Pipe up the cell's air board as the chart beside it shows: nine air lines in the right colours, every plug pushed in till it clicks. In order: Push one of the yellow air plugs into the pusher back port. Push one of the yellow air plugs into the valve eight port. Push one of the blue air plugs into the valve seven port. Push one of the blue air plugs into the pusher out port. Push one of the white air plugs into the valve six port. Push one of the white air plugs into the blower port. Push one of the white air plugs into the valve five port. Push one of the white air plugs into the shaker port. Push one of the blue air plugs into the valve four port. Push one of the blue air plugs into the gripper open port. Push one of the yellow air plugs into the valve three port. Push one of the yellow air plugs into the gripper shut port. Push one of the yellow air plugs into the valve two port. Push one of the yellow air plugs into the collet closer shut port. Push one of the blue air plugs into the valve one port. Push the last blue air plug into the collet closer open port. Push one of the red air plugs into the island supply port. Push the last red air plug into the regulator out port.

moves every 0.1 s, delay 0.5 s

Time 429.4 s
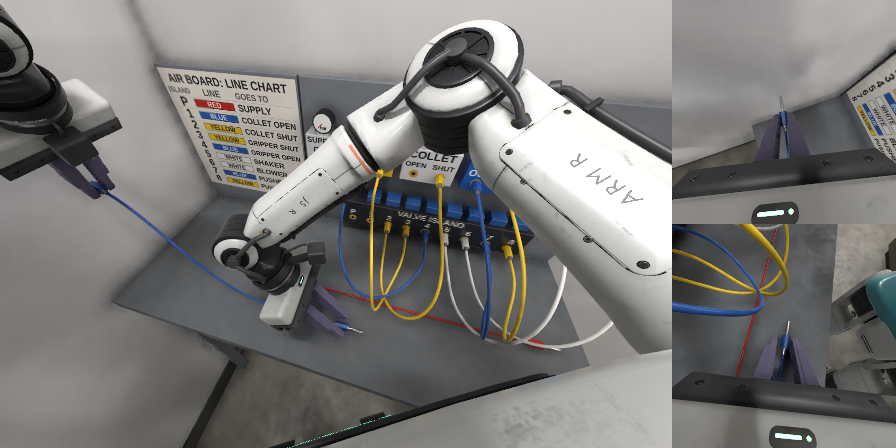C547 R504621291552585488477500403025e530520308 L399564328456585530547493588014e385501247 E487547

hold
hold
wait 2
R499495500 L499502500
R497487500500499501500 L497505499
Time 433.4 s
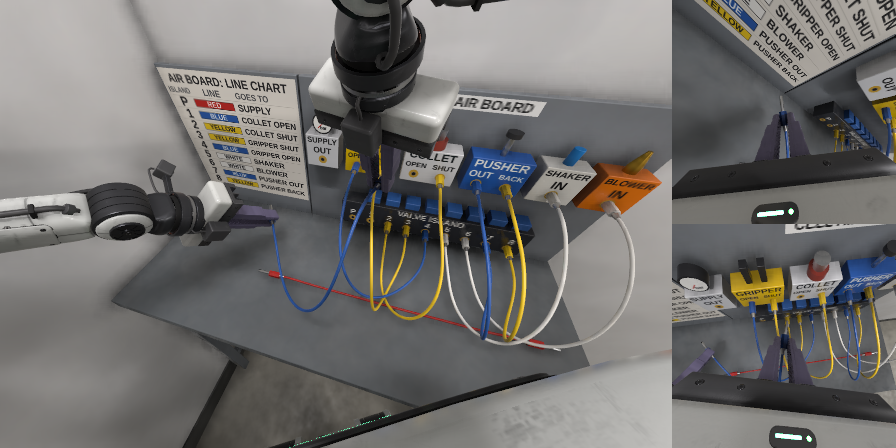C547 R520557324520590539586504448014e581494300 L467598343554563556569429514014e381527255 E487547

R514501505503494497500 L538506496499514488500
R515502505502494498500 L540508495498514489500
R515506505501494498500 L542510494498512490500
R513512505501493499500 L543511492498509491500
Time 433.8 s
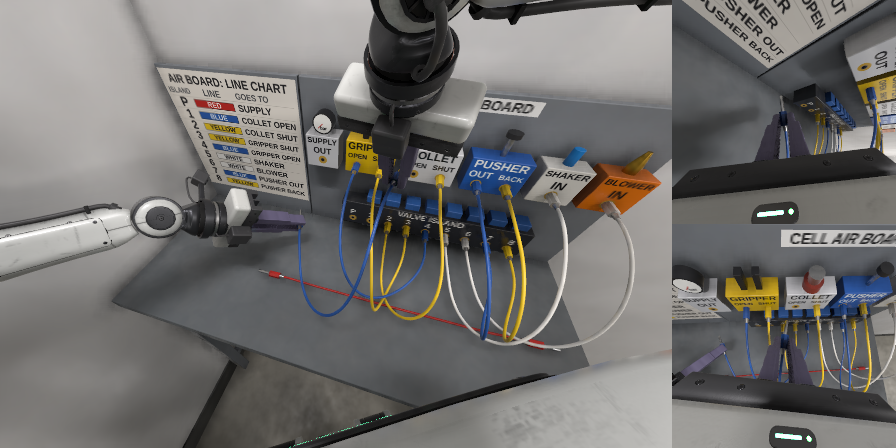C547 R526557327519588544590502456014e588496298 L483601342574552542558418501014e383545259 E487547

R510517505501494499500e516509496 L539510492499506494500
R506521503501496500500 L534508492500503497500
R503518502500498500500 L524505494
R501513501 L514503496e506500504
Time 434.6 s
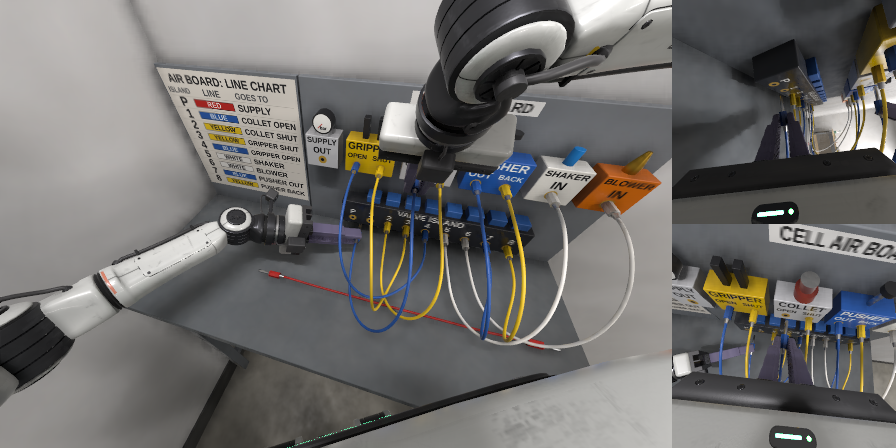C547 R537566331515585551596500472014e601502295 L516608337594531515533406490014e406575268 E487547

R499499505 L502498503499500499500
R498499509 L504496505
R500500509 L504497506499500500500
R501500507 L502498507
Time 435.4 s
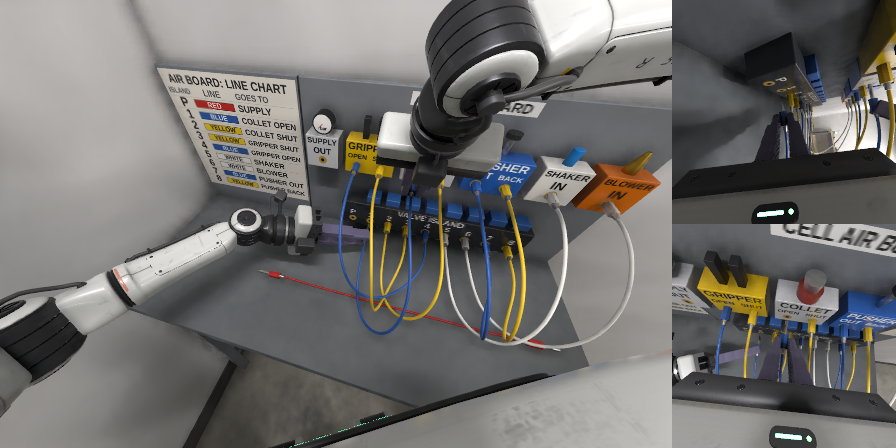C547 R536568333515585551596500472014e601504296 L520608337594531515532406491014e409575270 E487547

hold
hold
hold
hold
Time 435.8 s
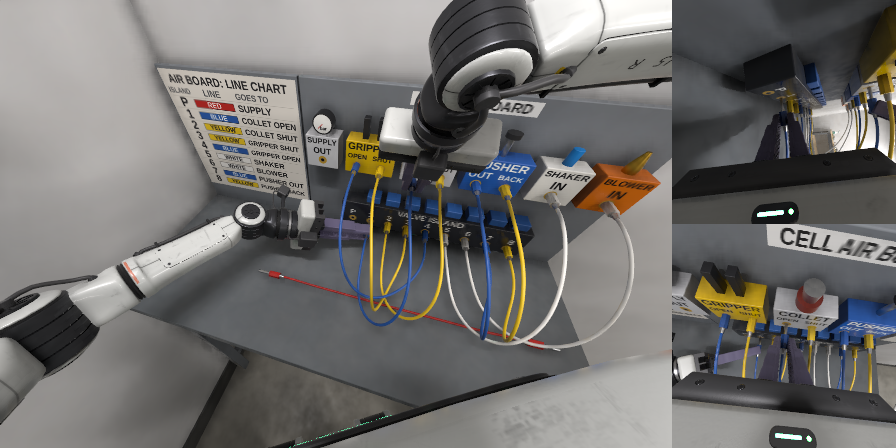C547 R537568337514585551596501472014e602505296 L521607341594531515532406491014e412574272 E487547

L498501500
hold
R500500500
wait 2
R502500507 L501501507
R504500514 L503501514
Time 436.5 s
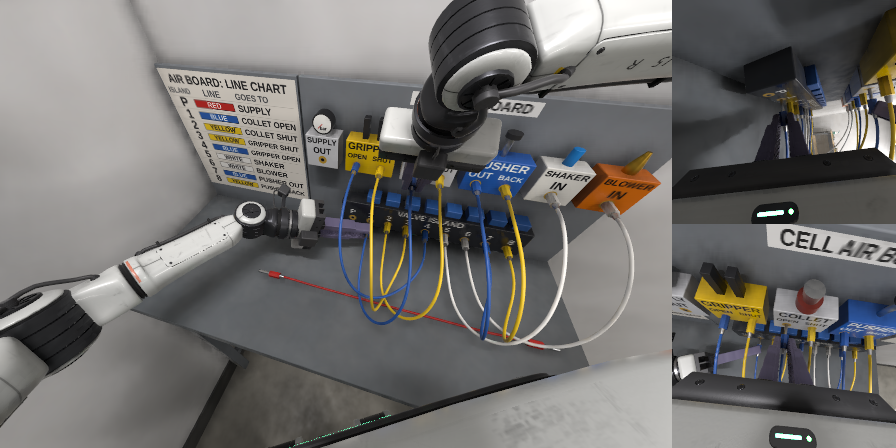C547 R537568337514585551596501472014e602506296 L521607341594531515532406491014e413574272 E487547

R505500518500500500500 L504501518
R505500519 L504501519
R505501519 L504501519
R504501517 L503501517
R503500514 L502501512
R503500513 L502501511
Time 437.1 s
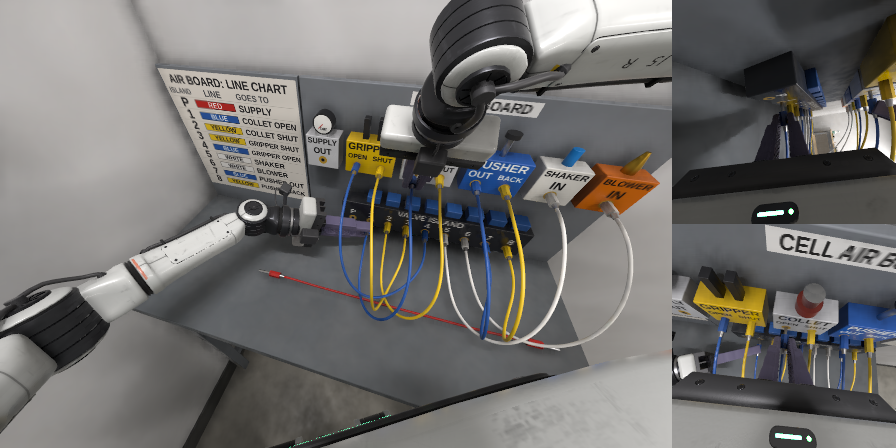C547 R538568339514585551596500472014e603506297 L522607344594531514532406491014e416574274 E487547

R501500506 L500501505
R499500500 L499501500
R499500499 L498501499
L498501499
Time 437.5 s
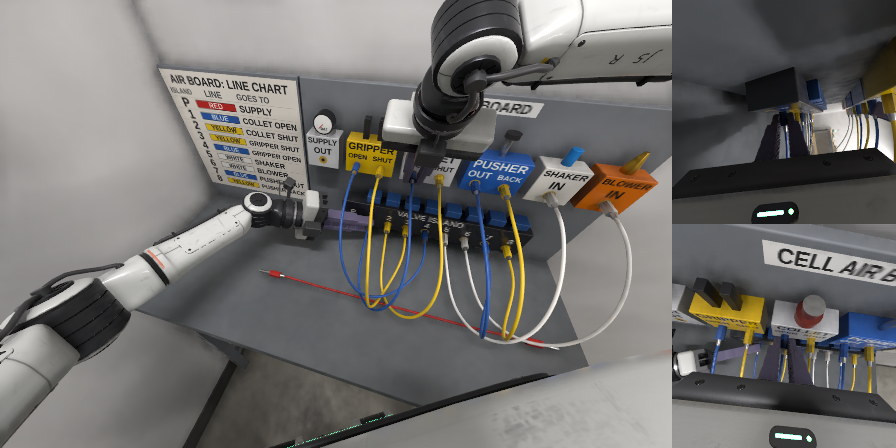C547 R539568343514586549596500473014e604508297 L523607348594531512532406491014e421574277 E487547

R500500499
hold
R500500499500500500514 L498501499500500500514
R500500499500500500511 L498501499500500500511
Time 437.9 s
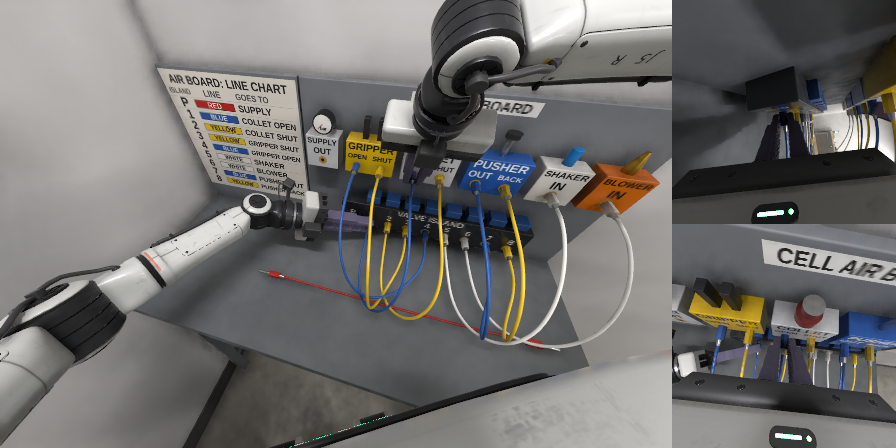C547 R539568342514585550596500472014e603507296 L523607347594531514532406491014e419574275 E487547

hold
hold
hold
hold
hold
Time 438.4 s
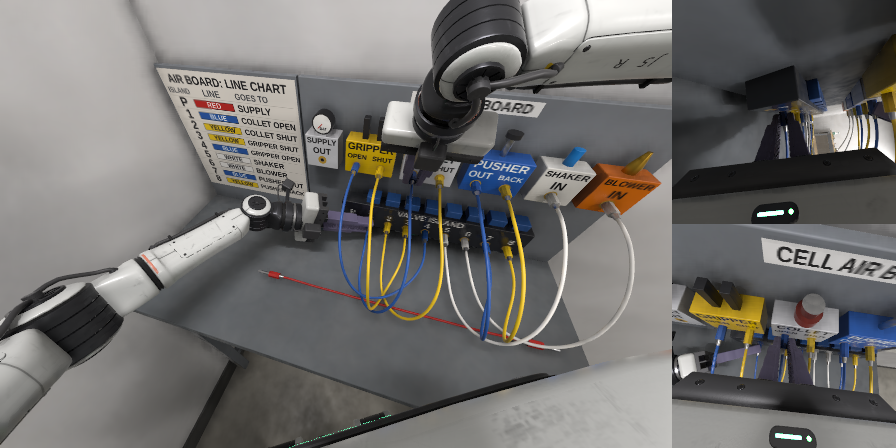C547 R539568342514585551596501473014e603507296 L523607347594531515532406491014e418574275 E487547

hold
hold
hold
L501499500
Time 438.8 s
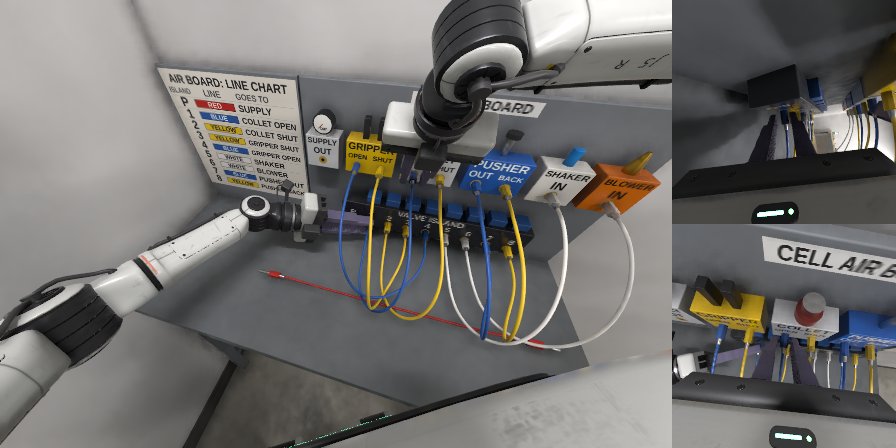C547 R539569342514585551596501472025e604507296 L522607346594531515532406491025e418575275 E487547

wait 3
R499498499 L494498500499501501500
R499497498 L486496499499501502500e490491501
R498495497 L472493499500499505500e475484497
R498492496500501500500 L461492498500496509500e463477493
R497490495 L459491498501492512500e459469491
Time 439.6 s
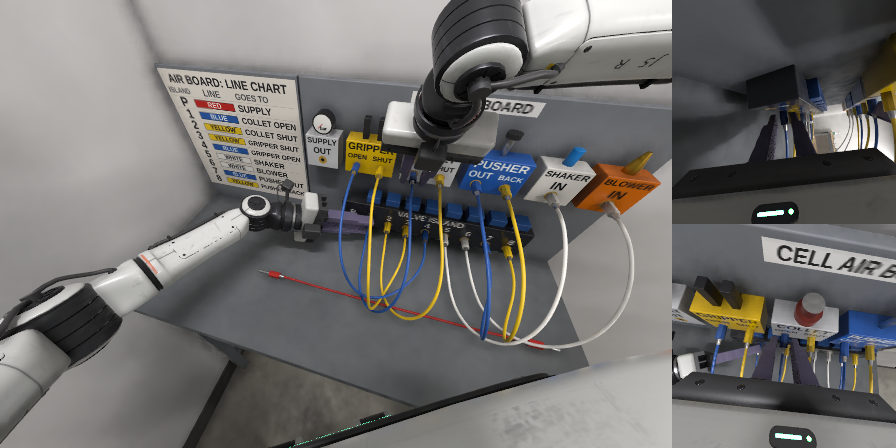C547 R539568342514585551596501472025e604507296 L523607346594531515532406491025e418574275 E487547

R495490494500502500500 L465492497502490513500e463462491
R494491493500503499500 L473493496501489513500
R494491493500504500500 L479494496501488513500
R494491492499505500500e490488500 L482494495500487513500
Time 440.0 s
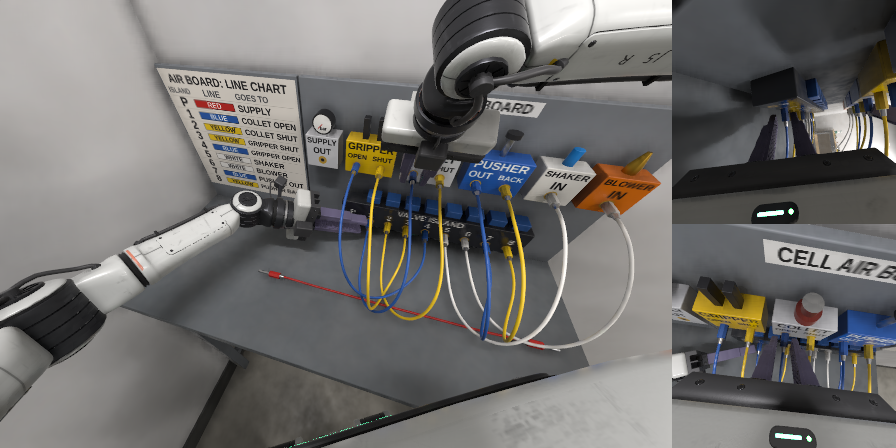C547 R538567341514585551596501472025e603507296 L516605346593535515536407492025e412571274 E487547

R494492490499505500500 L484494494499487513500
R495494491499505501500 L487496494499489511500
R498495492499505501500 L489499495499490508500e518447503
R499496492499504501500 L490500494498490508500e511470500
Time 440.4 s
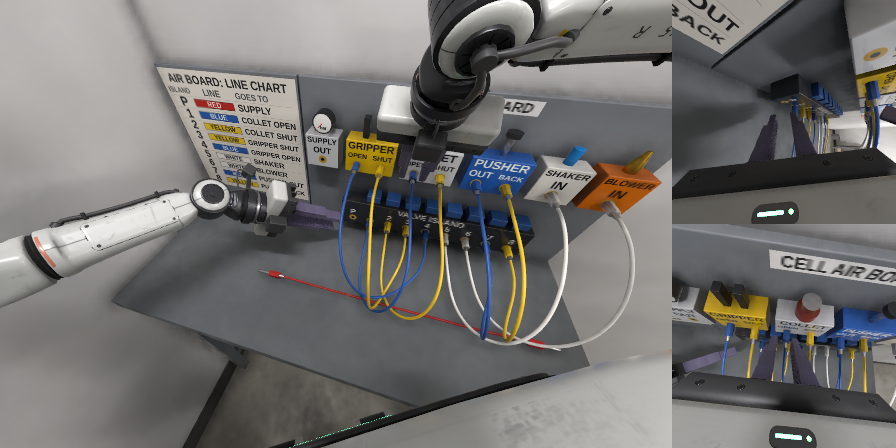C547 R536563338516585551595500469025e600503296 L501602345581551528554416497025e396554271 E487547

R499497490498505501500 L490500492498488509500e502492499
R501497487498507502500 L490499492498486509500
R505498484498508503500 L489499493498484509500
R508499483497507503500 L490500492498484509500
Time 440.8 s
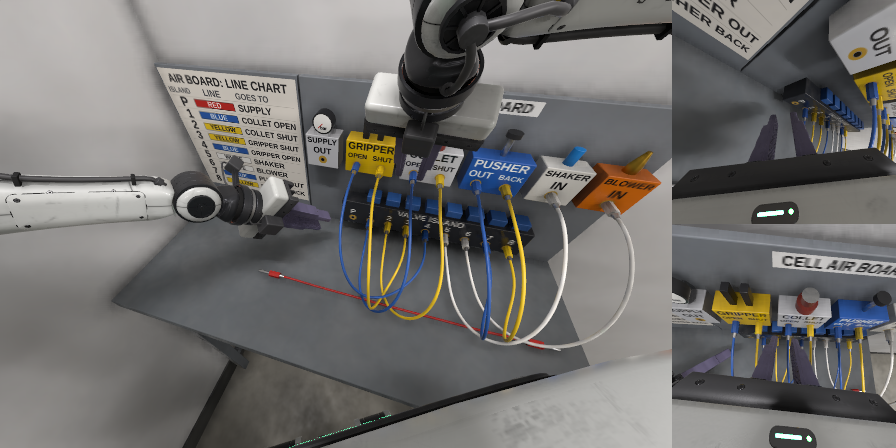C547 R534559334519585548593501462025e596499297 L494599343564564542568427507025e397525272 E487547

R509500483497507503500 L491501490497484509500
R510501483497508503500 L490501490496484509500e521487509
R510501483497507504500 L490502489496484509500
R511501483497507504500 L491502489496484509500
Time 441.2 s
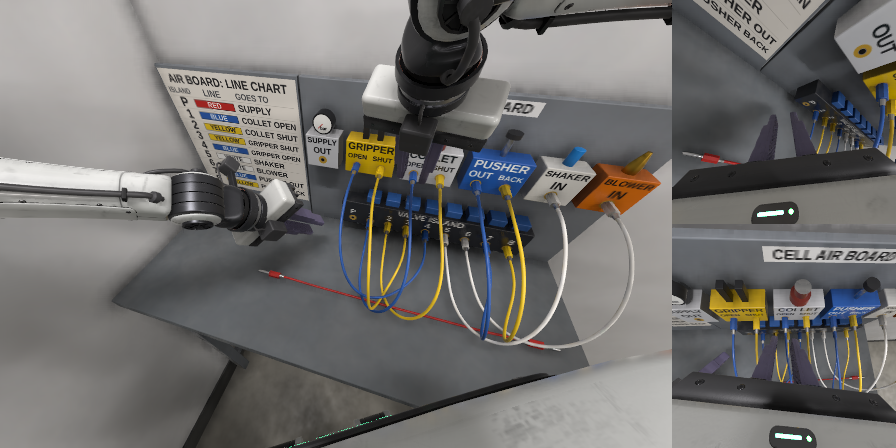C547 R534558330521587545589501454025e595497296 L489599339547572551574437522025e399518271 E487547

R511501483497507504500 L491502489495484509500
R511501482497507504500 L490502490494485508500
R511501482497508504500 L491504489494485507500e525493507
R511501482497507504500e513502489 L490506489493484507500
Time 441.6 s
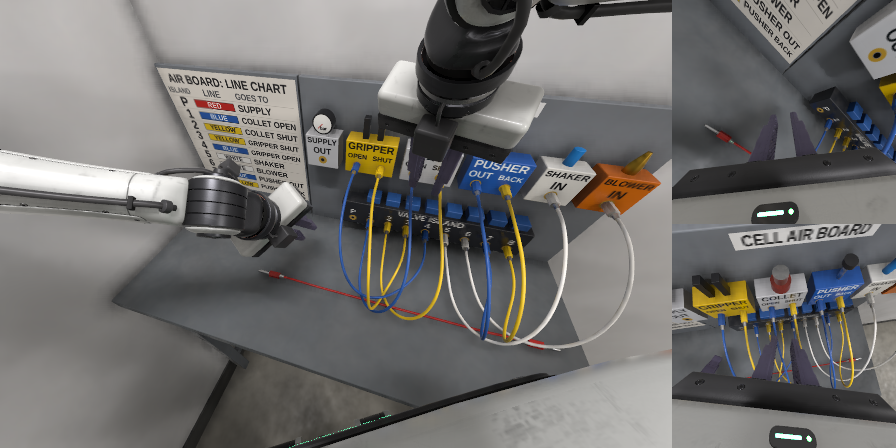C547 R538558322522590539583504444025e598498294 L485599335523580556574448543025e404515274 E487547

R511500482497507504500 L490507489492485508500
R511501482497507504500 L490509488492485507500
R510501484498507504500 L490513488491485506500
R509501485498506503500 L489516488490486506500
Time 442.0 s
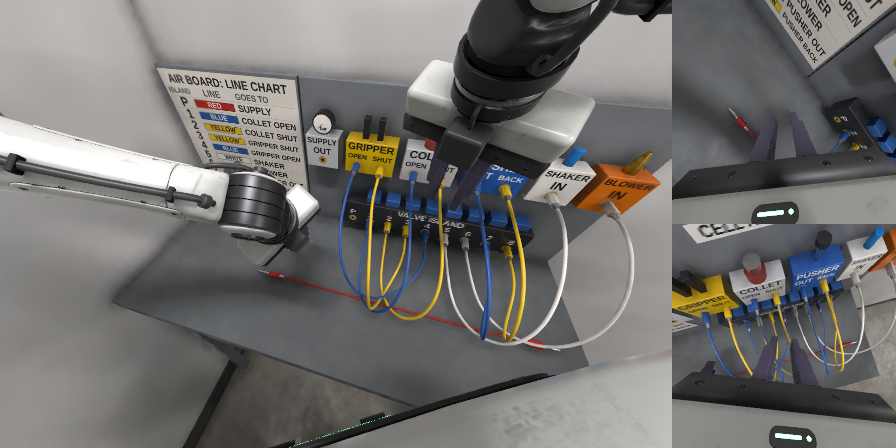C547 R542558314519592533576507436025e604499291 L480600330499585553567462563025e415511278 E487547

R508500487498505503500 L488517489490487506500
R506500490499504502500 L487517490490487505500
R504501493499503501500 L490514492492490503500
R502500496499502501500 L494510494494494502500
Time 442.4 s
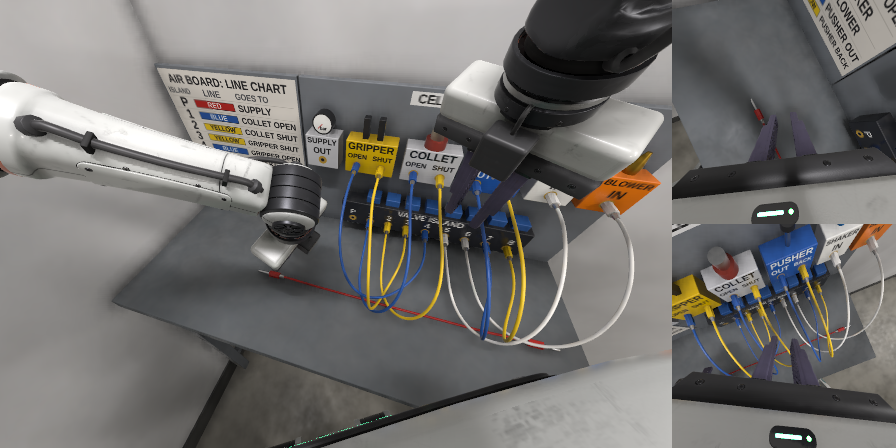C547 R547558306517595527568509427025e611501286 L476603325478589540553476581025e425510282 E487547

R501500498 L497505497497497501500
R501500499
L499500500500500500500
hold
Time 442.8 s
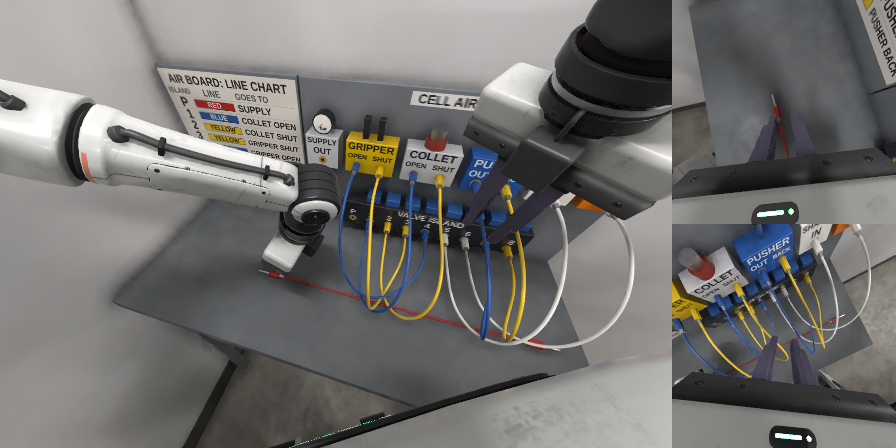C547 R551559300514596524562510422025e615504283 L470611320464591520536494593025e431516285 E487547

hold
hold
L496508503500498500500
L493517504500496501500
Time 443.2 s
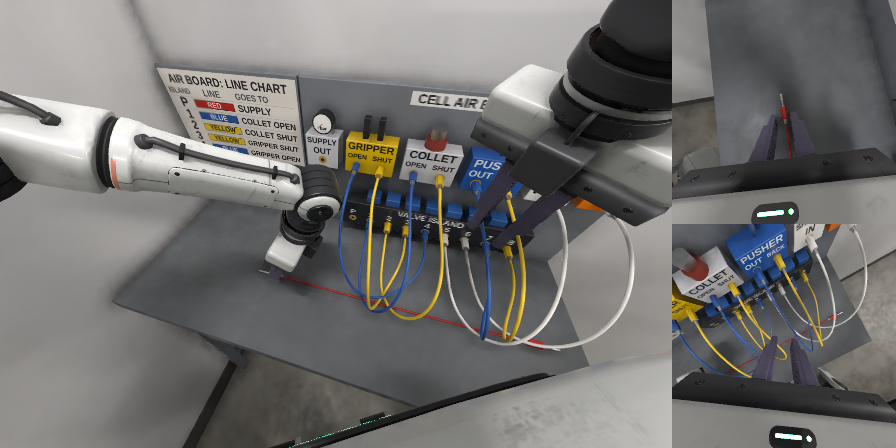C547 R551559299514596523560510421025e616504282 L469613319461591512530500595025e432519286 E487547

L493520503e502509502
L496518502
L498510500
hold
